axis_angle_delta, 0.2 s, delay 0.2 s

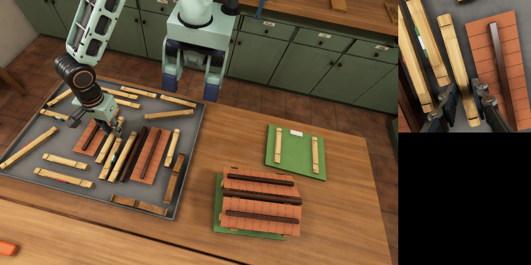R 564 -164 35, 0 0 -100, 0 -100 0, 27. Base. Camera 847 174 671, -49 -5 -87, -23 97 8

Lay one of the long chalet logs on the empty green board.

position: 0.0 0.0 -0.3; rotation: -0.21 -0.77 0.60 0.1
base: 0.0 0.0 0.0
